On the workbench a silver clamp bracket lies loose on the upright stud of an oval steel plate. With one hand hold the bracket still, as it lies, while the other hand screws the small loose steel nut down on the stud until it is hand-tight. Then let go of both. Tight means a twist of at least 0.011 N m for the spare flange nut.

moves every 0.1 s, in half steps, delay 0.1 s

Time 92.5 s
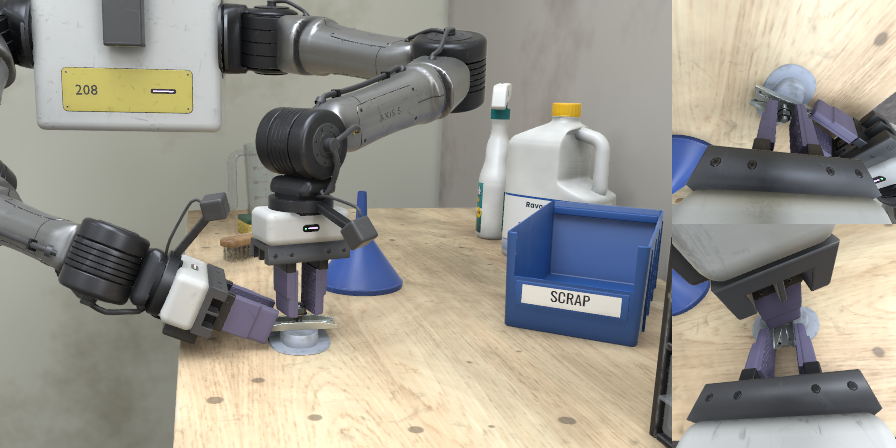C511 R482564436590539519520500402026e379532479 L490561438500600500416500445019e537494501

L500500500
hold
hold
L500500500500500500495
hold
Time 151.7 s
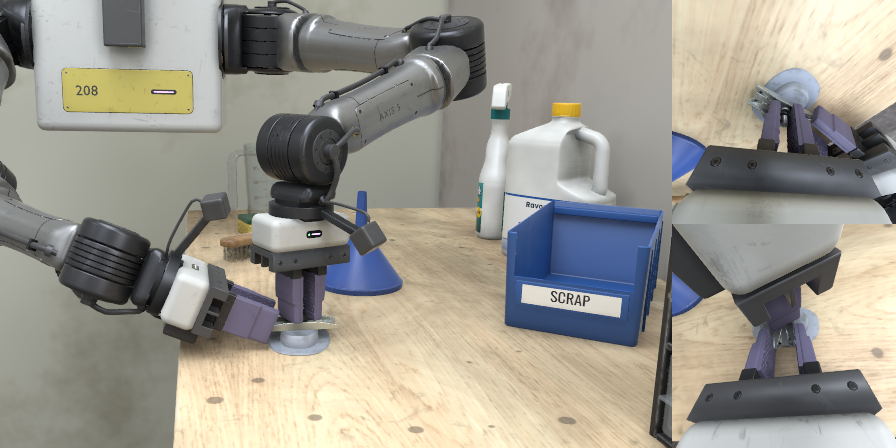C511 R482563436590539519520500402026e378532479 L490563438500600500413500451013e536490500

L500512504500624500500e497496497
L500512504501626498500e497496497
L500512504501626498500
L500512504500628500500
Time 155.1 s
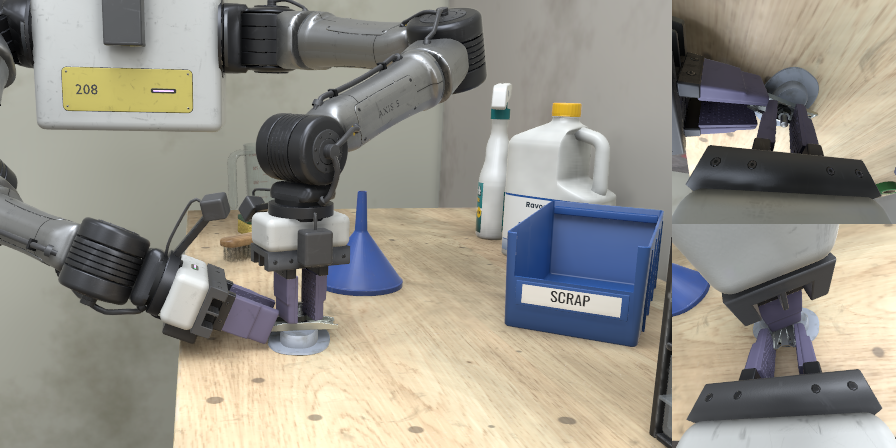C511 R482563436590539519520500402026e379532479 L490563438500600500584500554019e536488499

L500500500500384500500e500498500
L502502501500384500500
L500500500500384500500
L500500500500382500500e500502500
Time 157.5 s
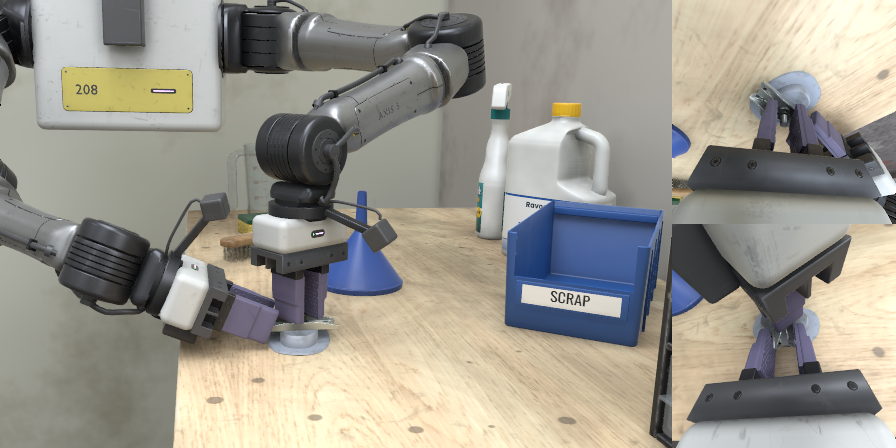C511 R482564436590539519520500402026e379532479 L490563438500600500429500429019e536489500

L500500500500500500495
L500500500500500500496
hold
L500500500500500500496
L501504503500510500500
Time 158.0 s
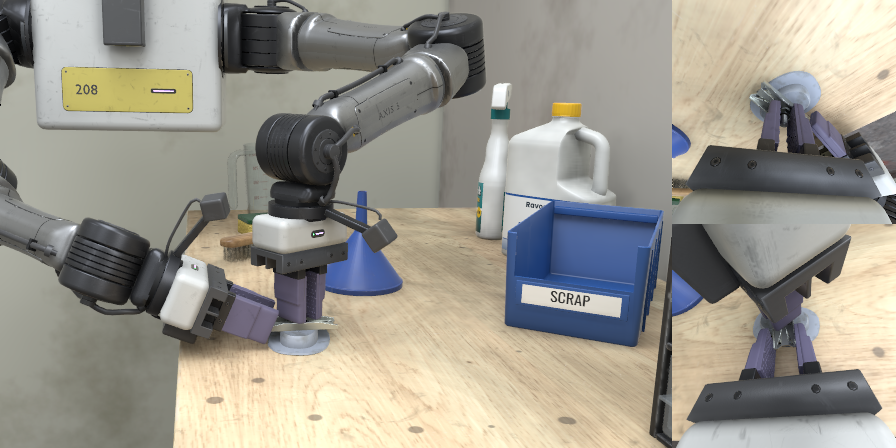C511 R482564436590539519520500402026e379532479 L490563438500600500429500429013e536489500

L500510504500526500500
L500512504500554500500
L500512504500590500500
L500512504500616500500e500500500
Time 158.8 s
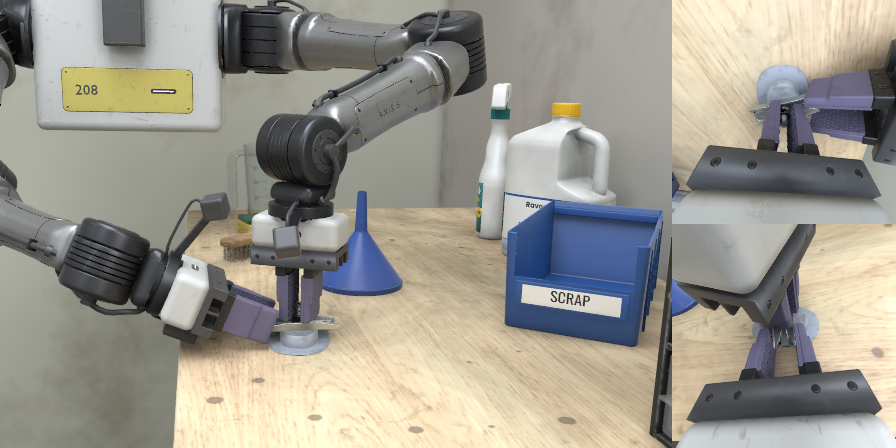C511 R482563436590539519520500402026e379532479 L490563438500600499407500536013e536488500

L500512504501626498500e498506499
L500512504501626498500e498504499
L500512504500626500500e500500500
L500512504500626500500e500500500
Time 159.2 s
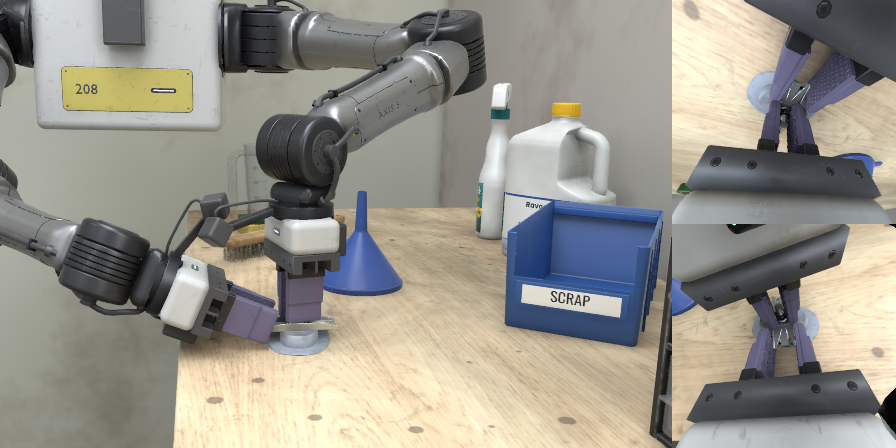C511 R482563436590539519520500402026e379532479 L490563438500600500470500596013e536488499

L500512504501626498500e497500497
L500512504501626498500e497502497
L500512504500626500500e497502497
L500512504500626500500e497504497
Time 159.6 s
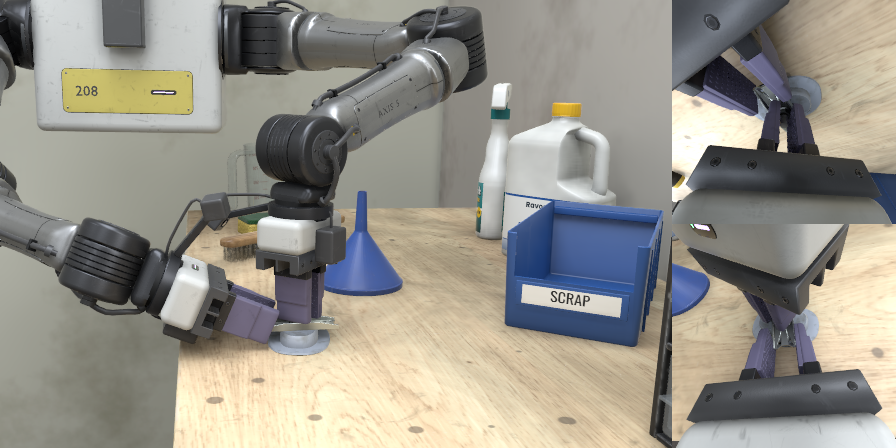C511 R482563436590539519520500402026e378532479 L490563438500600500556500583013e536487499

L500512504501626498500e498504499
L500512504501626498500e498504499
L500512504502628501500e497502497
L500510504502600501500
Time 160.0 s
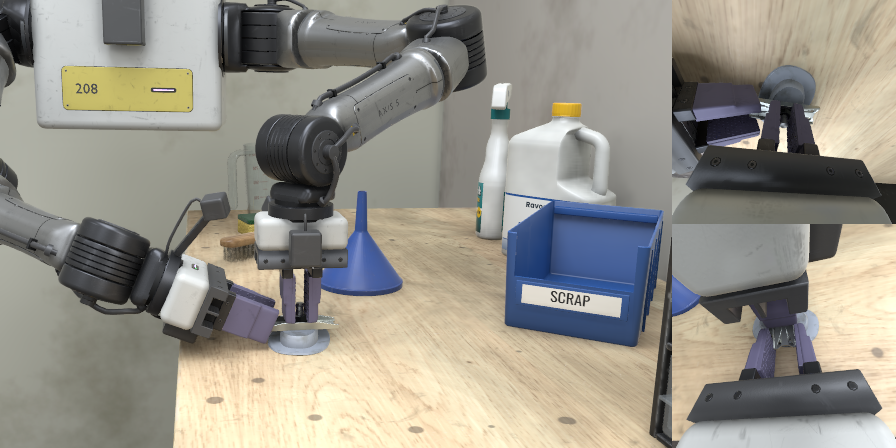C511 R482563436590539519520500402026e379532479 L490563438500600500600500507013e536487499

L499504502500552500500
L500502500
hold
hold
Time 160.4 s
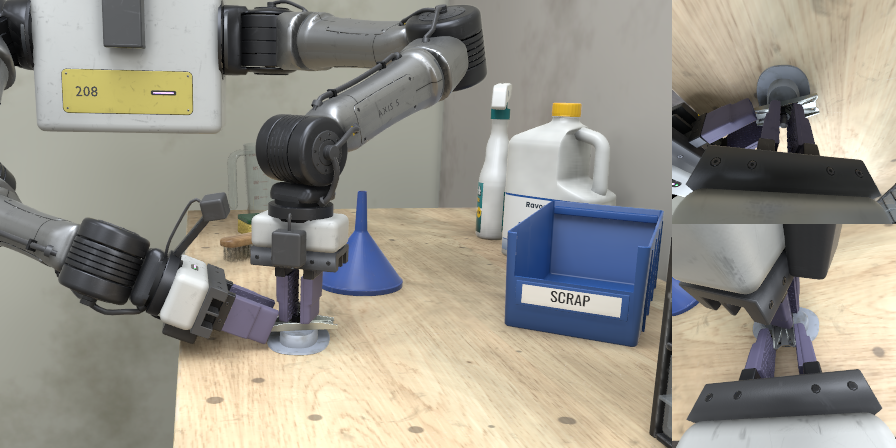C511 R482564436590539519520500402026e378532479 L490563438500600500596500474013e536487499

hold
hold
L500502500500500500510
L500502500500500500506
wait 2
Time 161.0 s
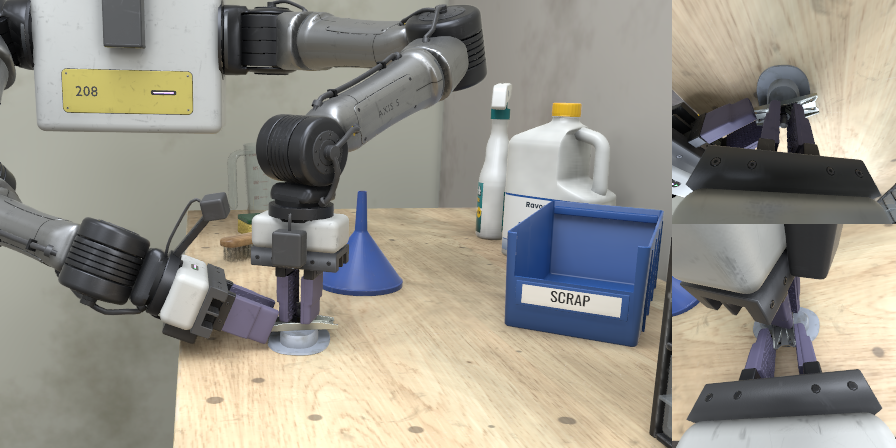C511 R482563436590539519520500402026e378532479 L490563438500600500596500474013e535487499

hold
hold
L502500501500474500500
L500498500500430500500
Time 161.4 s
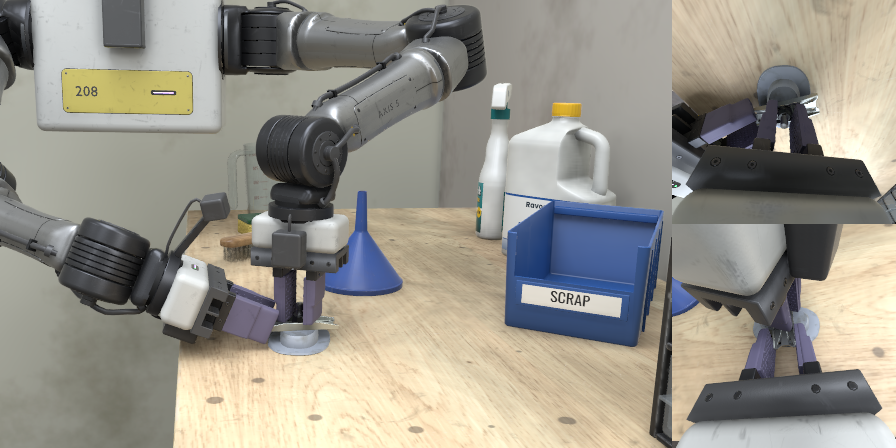C511 R482564436590539519520500402026e378532479 L490563438500600500596500474019e535487499

L500498500500398500500e500498500
L500498500500386500500
L500498500500384500500
L500500500500384500500e500498500
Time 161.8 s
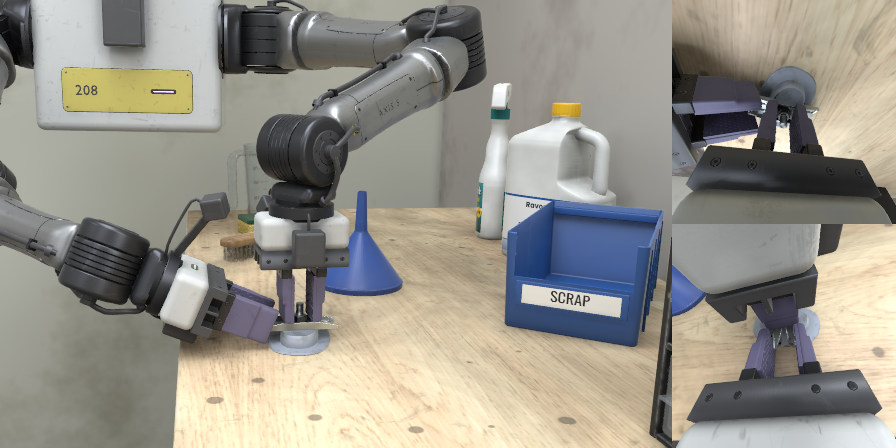C511 R482563436590539519520500402026e378532479 L490563438500600500593500536019e536487499

L500500500500384500500
L498500499500382500500
L500500500500384500500
L500500500500384500500e500498500
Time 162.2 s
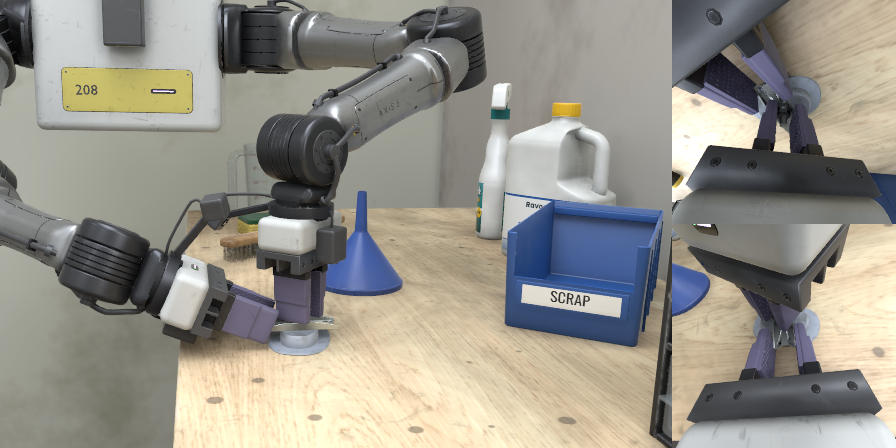C511 R482564436590539519520500402026e379532479 L490563438500600500536500593019e536488499

L500502500500382500500
L500500500500382500500
L500500500502384501500e500498500
L500500500502384501500
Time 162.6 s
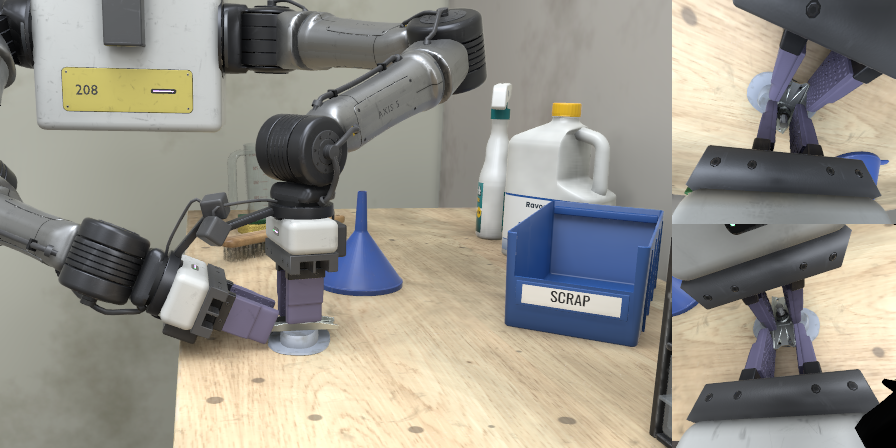C511 R482564436590539519520500402026e379532479 L490563438500600500454500589019e536488499

L500500500500384500500
L500500500500384500500
L500500500500384500500e500500500
L500500500500384500500
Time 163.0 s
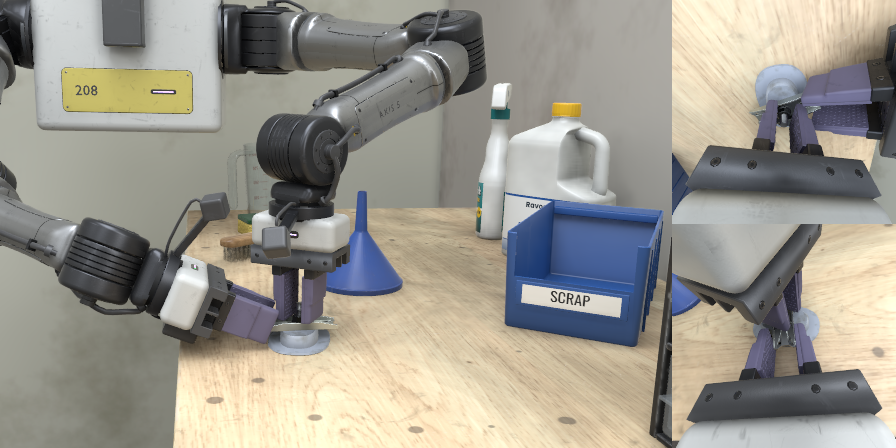C511 R482564436590539519520500402026e378532479 L490563438500600500404500526019e536489500

L500500500500384500500
L500502500500384500500e500502500
L500500500500408500500
L500498500500452500500
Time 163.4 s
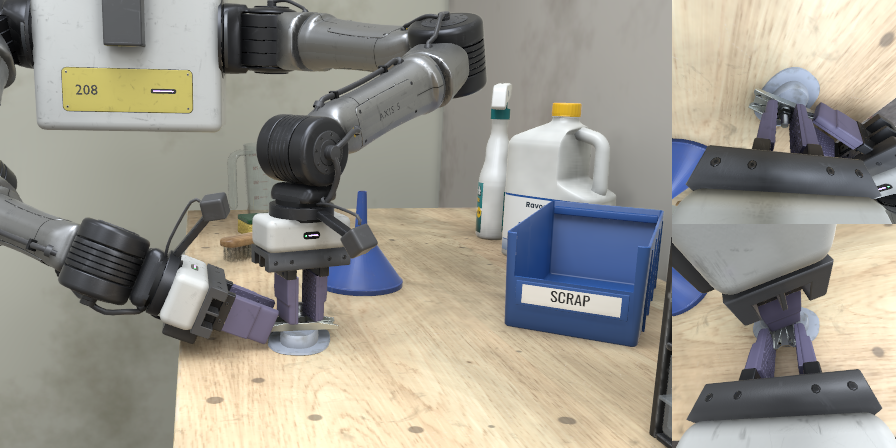C511 R482564436590539519520500402026e379532479 L490563438500600500416500446019e536489500

hold
hold
hold
L500500500500500500495
hold
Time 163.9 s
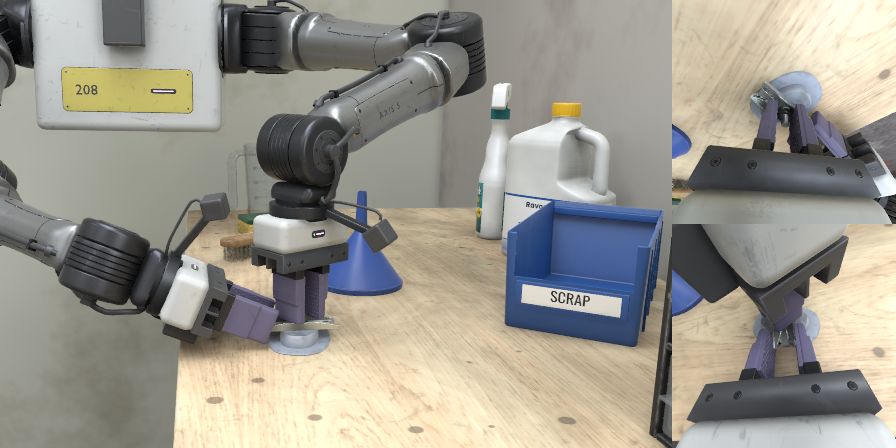C511 R482564436590539519520500402026e379532479 L490563438500600500429500429019e536489500

hold
hold
hold
L500500500500500500496
hold
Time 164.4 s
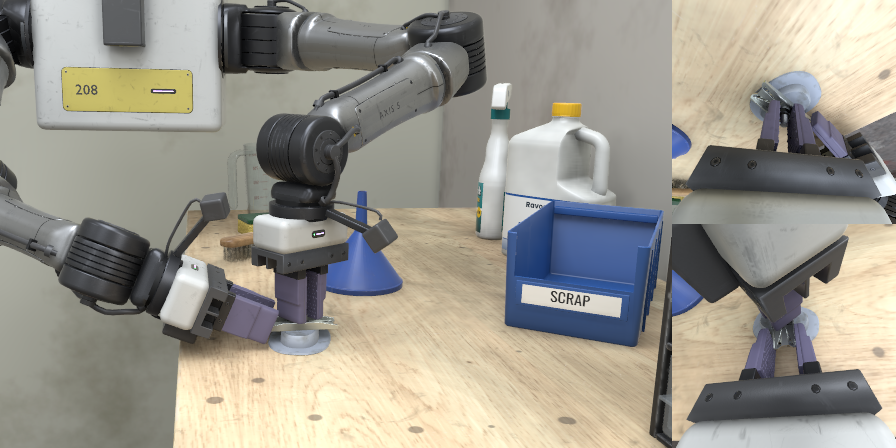C511 R482564436590539519520500402026e379532479 L490563438500600500429500430014e536489500

L500500500500500500496
L500504500500508500500
L499508502500524500505
L498512504500556500500
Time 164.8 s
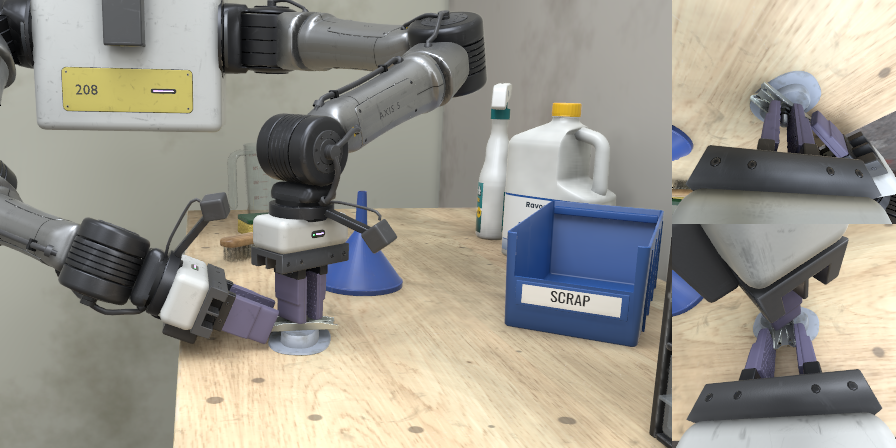C511 R482563436590539519520500402026e379532479 L490563438500600500426500432013e536489500

L498512504500592500500e497500497
L498512504500616500500e497498497
L498512504500624500500e497500497
L498512504500626500500e497504497
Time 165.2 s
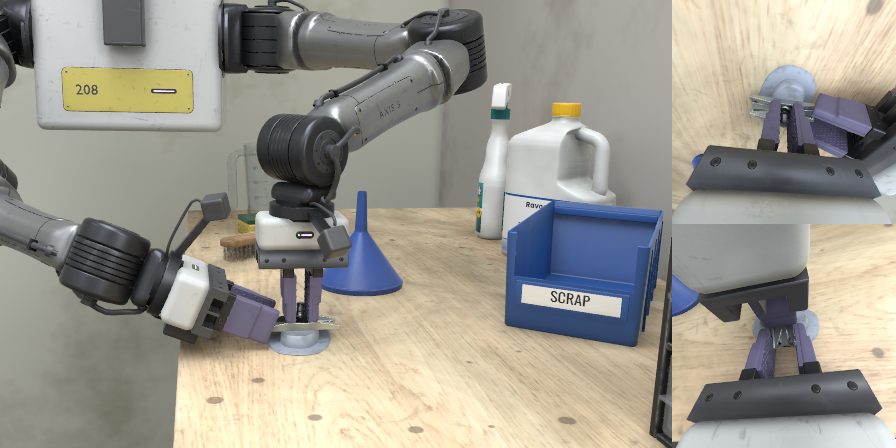C511 R482563436590539519520500402026e379532479 L490563438500600500400500492013e536488499

L498512504500628500500e497504497
L498512504500626500500e497502497
L498512504501626498500
L498512504501626498500
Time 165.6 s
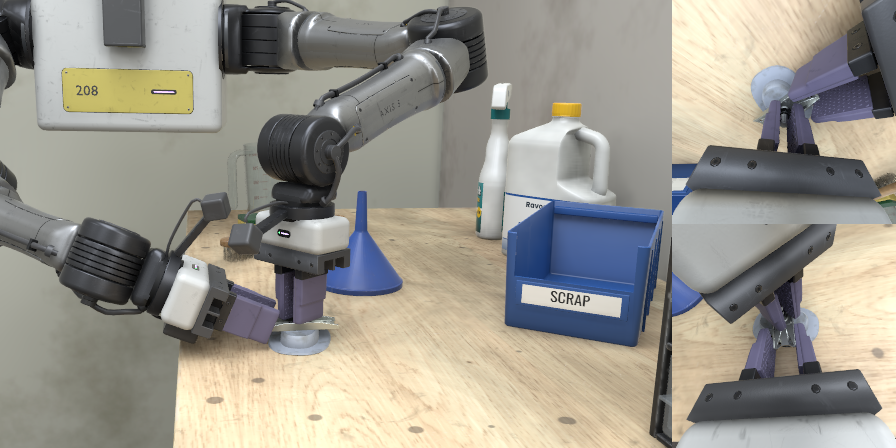C511 R482563436590539519520500402026e378532479 L490563438500600500432500573013e536488499

L497512503502626501500
L498512504502626501500e498500499
L498512504500626500500e497496497
L498512504500628500500e497498497
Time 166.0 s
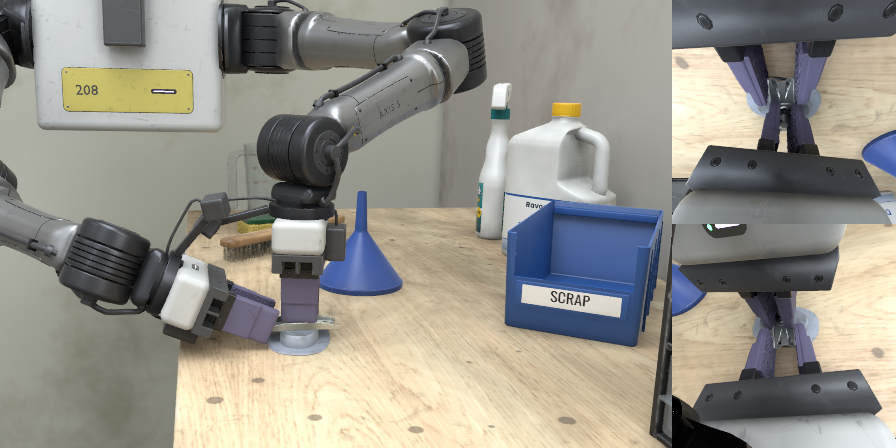C511 R482563436590539519520500402026e378532479 L490563438500600500515500599013e536488499

L498512506500626500500e497504497
L498512506500626500500e497504497
L498512506500626500500e497504497
L500512504500628500500e497504497
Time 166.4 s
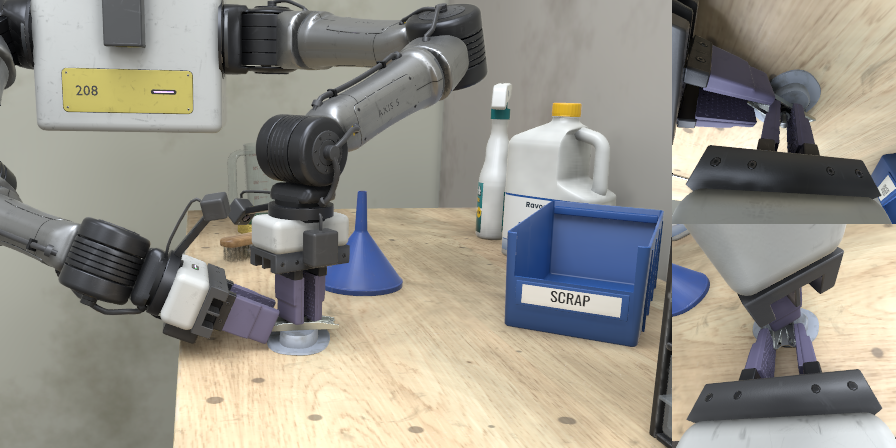C511 R482563436590539519520500402026e378532479 L490563437500600500586500550013e535487499

L500512504500628500500e497504497
L500508504501600498500
L501504503501550498500
L500502500502516501500
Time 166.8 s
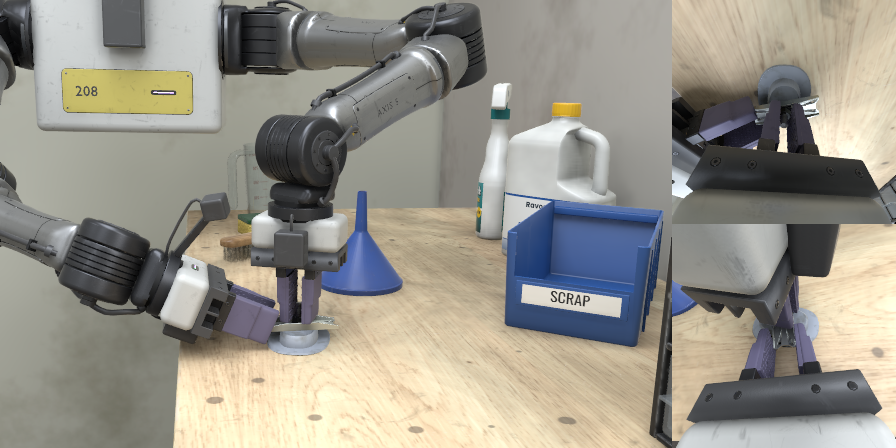C511 R482563436590539519520500402026e378532479 L490563438500600500597500476013e535486499

L500500500
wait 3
L500500500500500500510
L500500500500500500506
hold
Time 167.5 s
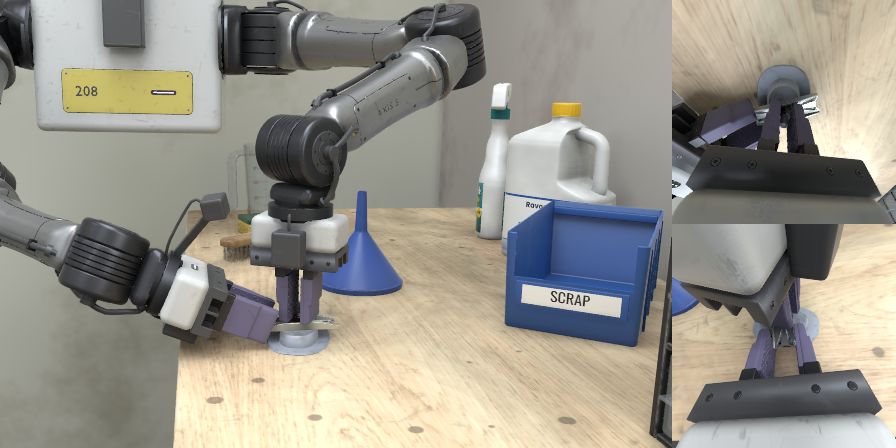C511 R482563436590539519520500402026e378532479 L490563438500600500596500474013e535486499

hold
hold
hold
L500500500500474500500
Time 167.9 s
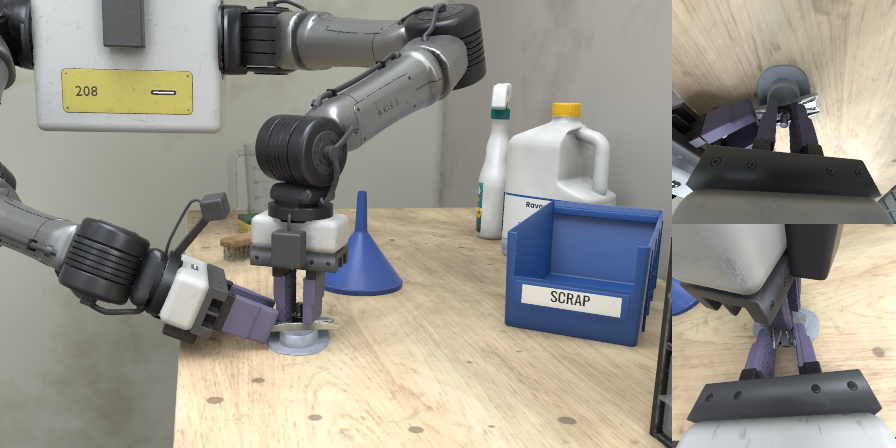C511 R482564436590539519520500402026e378532479 L490563438500600500596500474019e535486499

L500500500500430500500
L500498500500398500500e500500500
L502498501500386500500
L500500500500384500500
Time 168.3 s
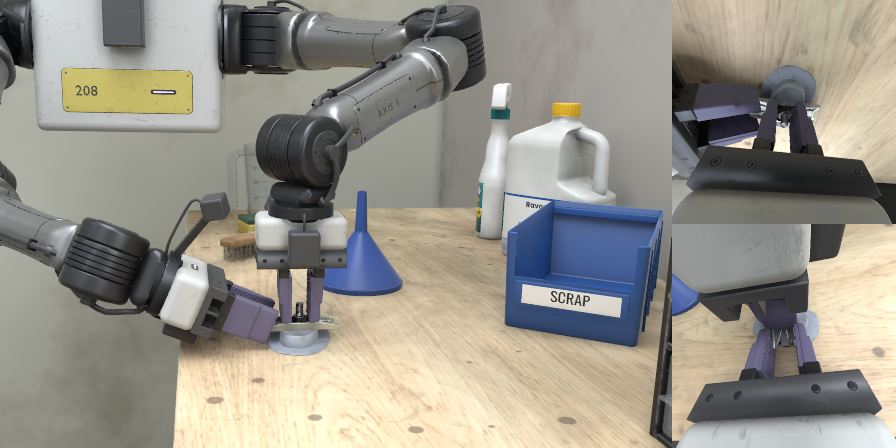C511 R482563436590539519520500402026e378532479 L490562438500600500597500525019e535487499

L500502500501382498500e497500497
L500500500501384498500
L500498500500384500500
L500500500500384500500e500500500
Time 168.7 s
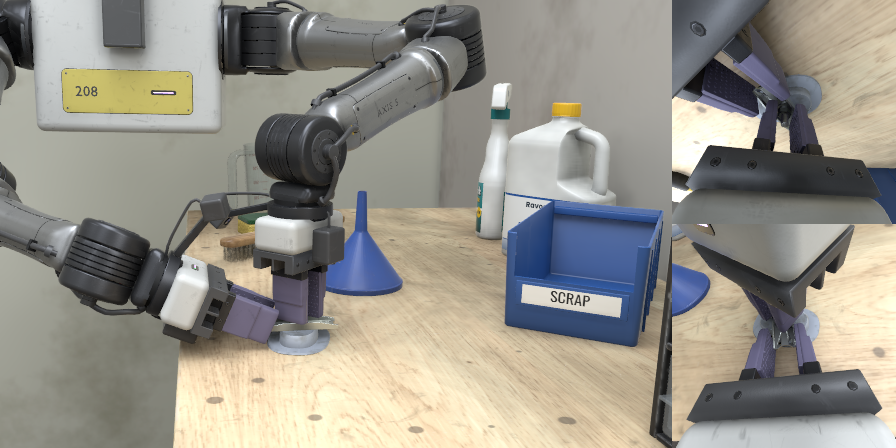C511 R482564436590539519520500402026e378533479 L490563438500600500546500589019e535487499

L500500500500384500500
L500500500500384500500
L502502501500382500500e503500503
L500500500500384500500
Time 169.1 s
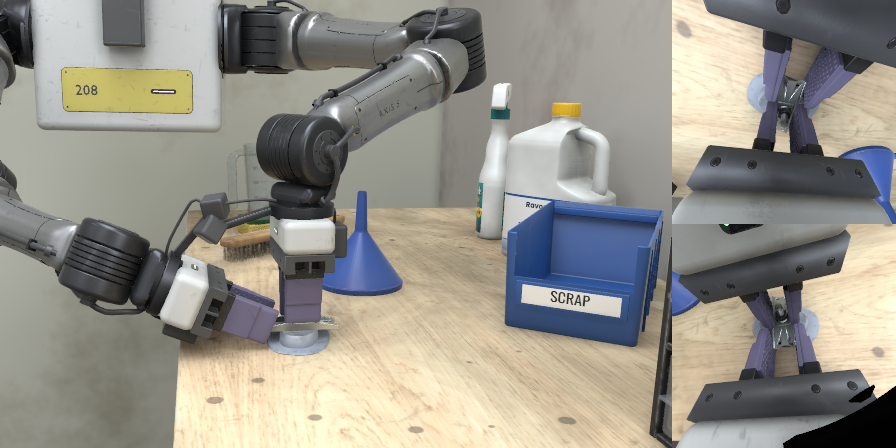C511 R482564436590539519520500402026e378532479 L490563438500600500464500593019e536488499

L498500499500384500500
L498500499500384500500e500500500
L500500500500384500500
L500500500500384500500
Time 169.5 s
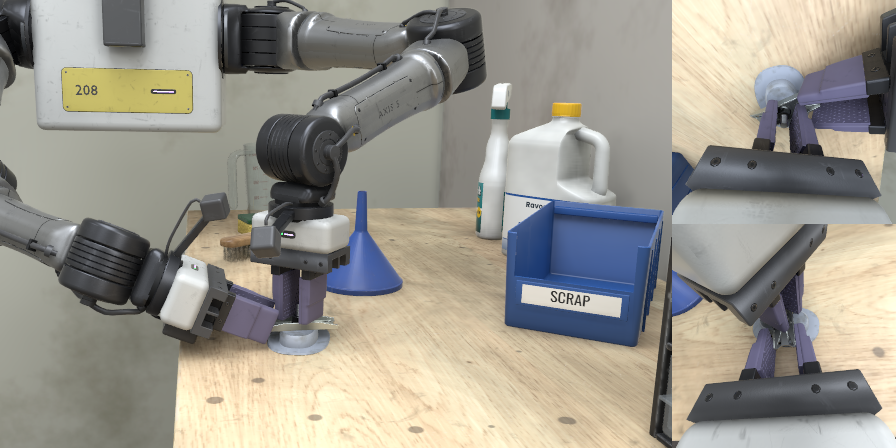C511 R482564436590539519520500402026e379532479 L490563438500600500407500536019e536488499

L500500500500382500500e500500500
L500500500500384500500
L500500500500384500500
L502502501500408500500
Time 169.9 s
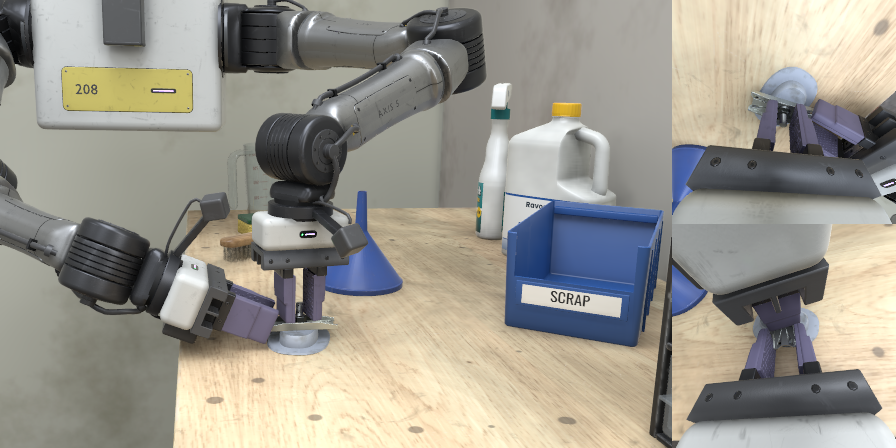C511 R482564436590539519520500402026e379532479 L490563437500600500411500455019e536488499

L500500500500452500500
hold
hold
hold
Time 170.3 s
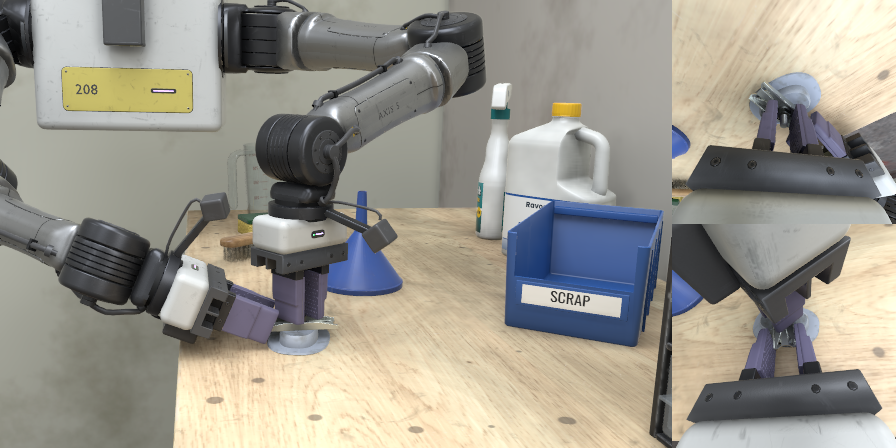C511 R482564436590539519520500402026e379532479 L490563438500600500429500429019e536489500

L500500500500502500495
hold
L500500500500500500500
hold
hold
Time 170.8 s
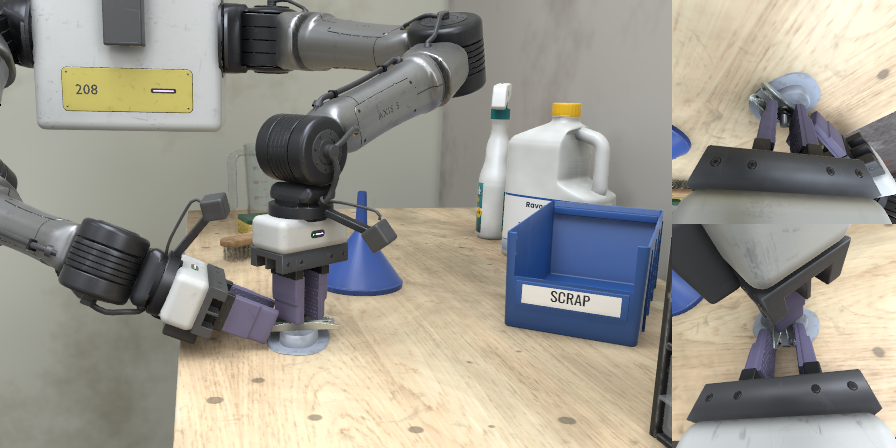C511 R482564436590539519520500402026e379532479 L490563438500600500429500430018e536489500

L500500500500500500496
hold
L500500500500500500496
L499504502500510500500e500494500
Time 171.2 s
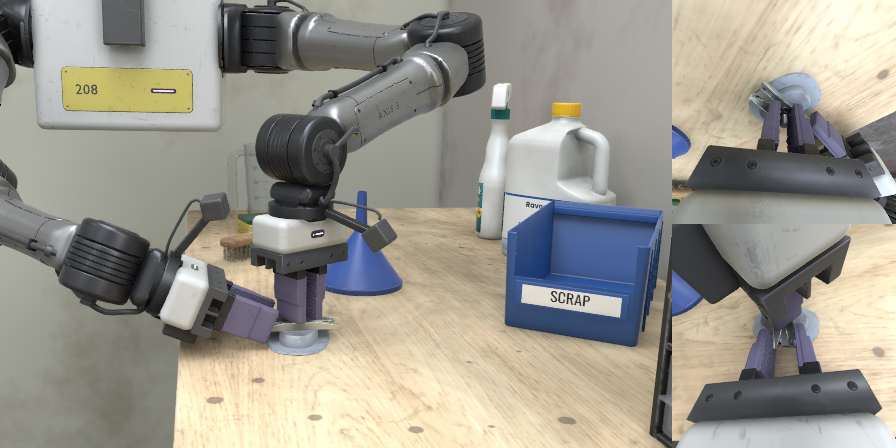C511 R482564436590539519520500402026e379532479 L490563438500600500429500430013e536489500

L500508504500524500505e500496500
L500512504500554500500e500500500
L500512504500590500500e500502500
L500512504503616499500e498506499
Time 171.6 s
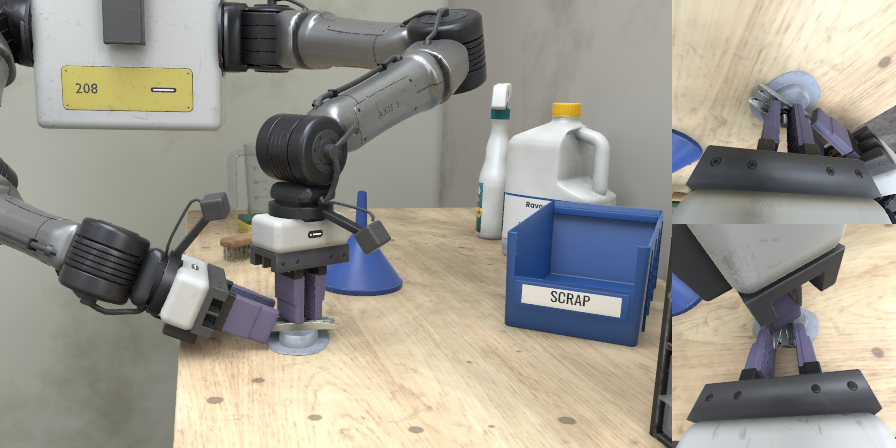C511 R482563436590539519520500402026e379532479 L490563438500600499417499444013e536488499

L500512504503626499500e498506499
L500512504500626500500e500502500
L500512504500626500500e500502500
L500512504501626498500e497498497
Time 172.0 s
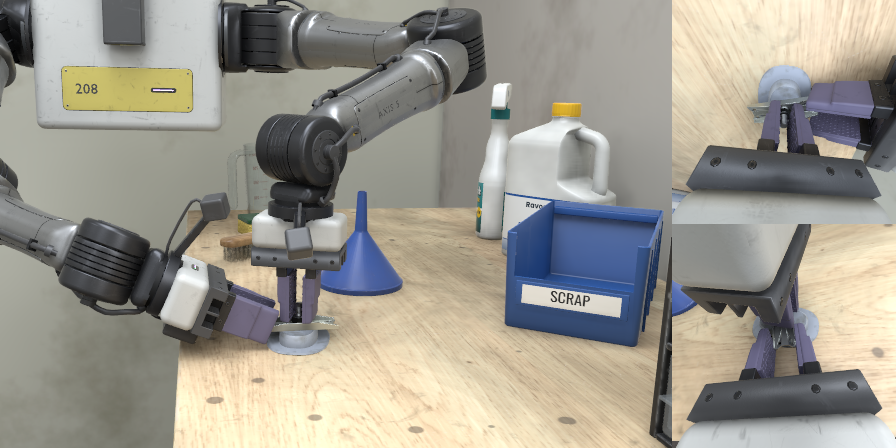C511 R482564436590539519520500402026e379532479 L490563437499600499403500526013e536488499

L500512504501626498500
L500512504501626498500
L502512505500626500500
L502512505500626500500e500500500
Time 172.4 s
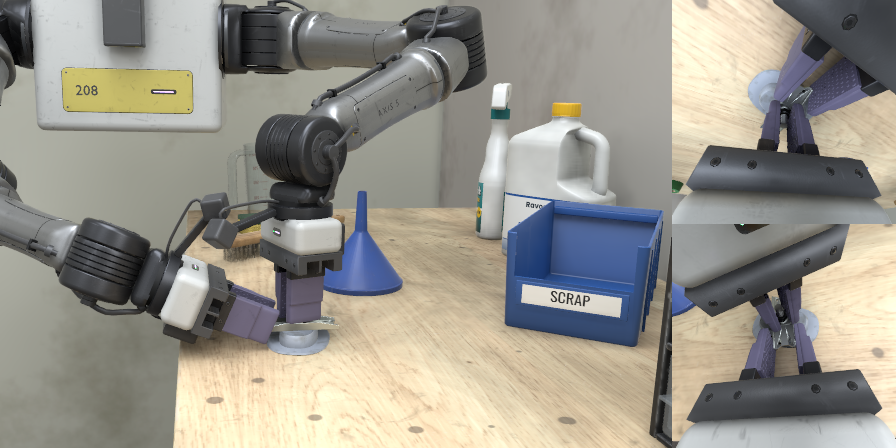C511 R482563436590539519520500402026e378532479 L490563438500600500460500592013e536487499

L502512505501628498500e497498497
L500512504501628498500e494500493
L501512503501626498500e498504499
L501512503500626500500e498502499
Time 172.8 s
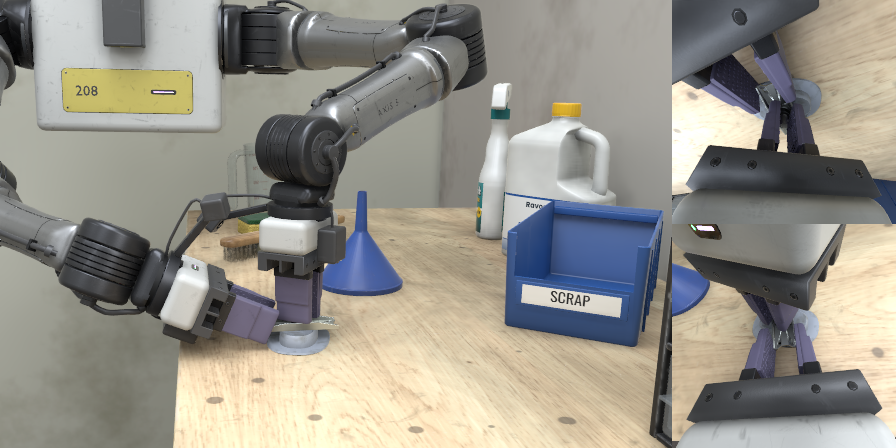C511 R482564436590539519520500402026e378532479 L490563438500600500547500588013e535487499

L501512503500626500500
L501512503501626498500
L500512504501626498500
L501508503500600500500e500500500
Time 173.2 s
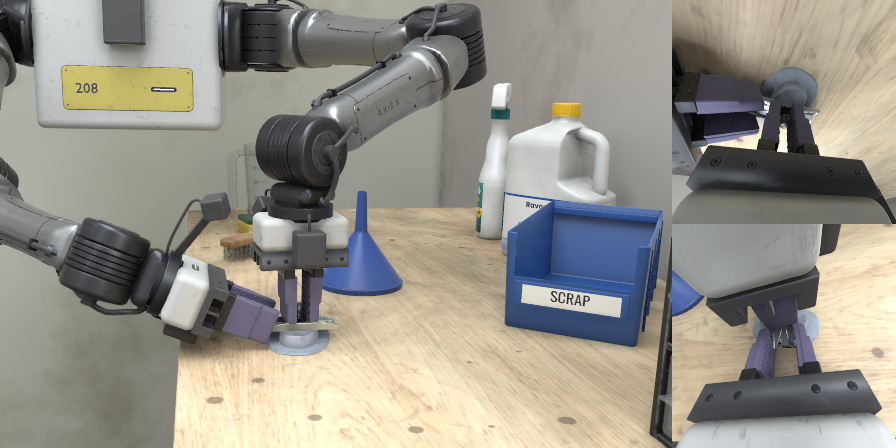C511 R482563436590539519520500402026e379532479 L490563438500600500598500519013e535487499

L500504500500552500500
L500500500
hold
hold
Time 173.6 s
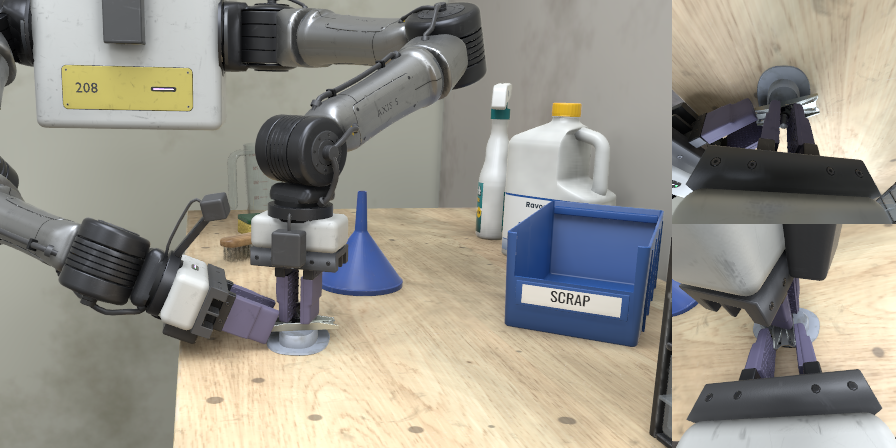C511 R482564436590539519520500402026e379531479 L490563438500600500597500474013e535486499

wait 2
L501498498500496500500
L501498498500472500500
L500498500500450500500
L500500500500460500500
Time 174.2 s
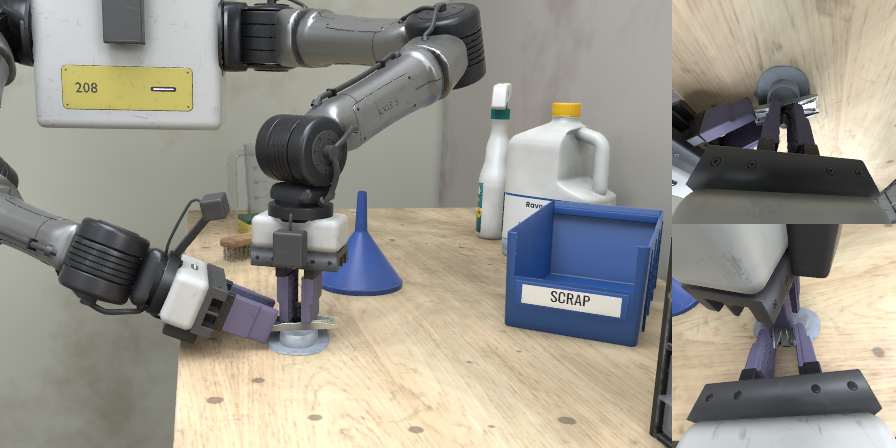C511 R482563436590539519520500402026e379531479 L490563438500600500598500482013e535486499

hold
L500502500
L500500500500500500500
hold
hold
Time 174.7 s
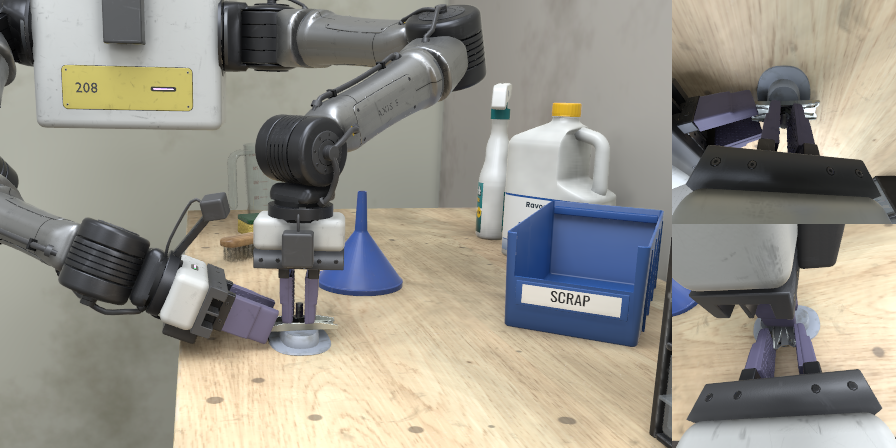C511 R482564436590539519520500402026e379531479 L490563438500600500600500499013e535487499

L500500500500500500510
L500500500500500500506
hold
hold
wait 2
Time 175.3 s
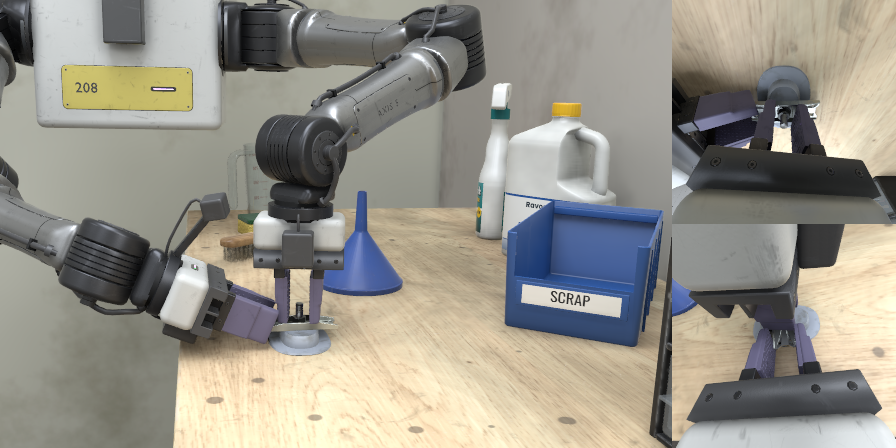C511 R482564436590539519520500402026e379531479 L490563438500600500600500499022e535487499

L500500500500474500500
L500500500500430500500e499494497
L500500500500398500500
L500498500500386500500
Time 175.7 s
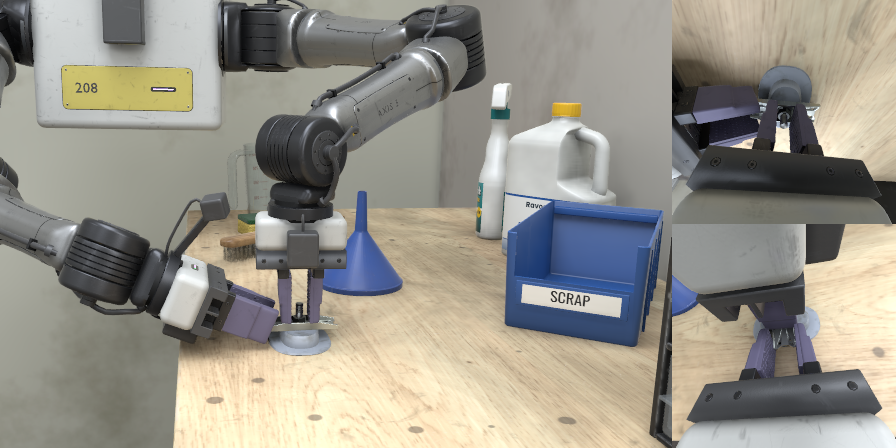C511 R482564436590539519520500402026e379532479 L490563438500600500598500521019e535486499

L500498500500384500500e500500500
L500500500500384500500
L500500500500382500500
L500502500500382500500e500502500
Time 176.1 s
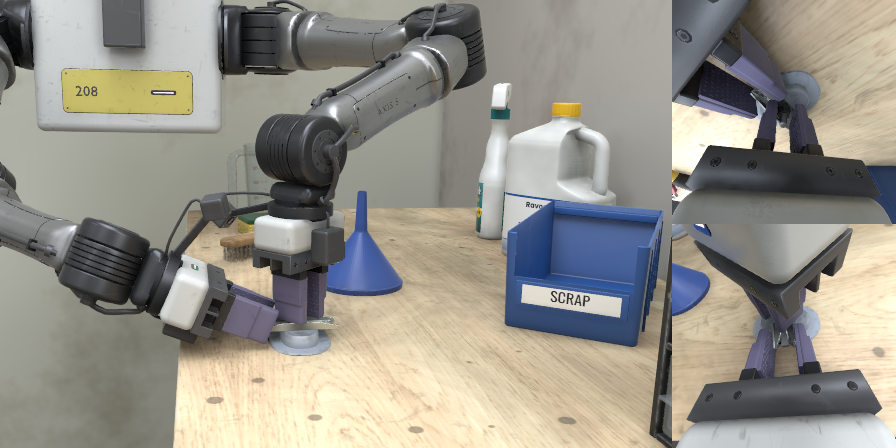C511 R482564436590539519520500402026e378532479 L490563438500600500551500586019e535487499

L500502500500384500500
L500500500500384500500e497496497
L502500501500408500500
L500498500500454500500
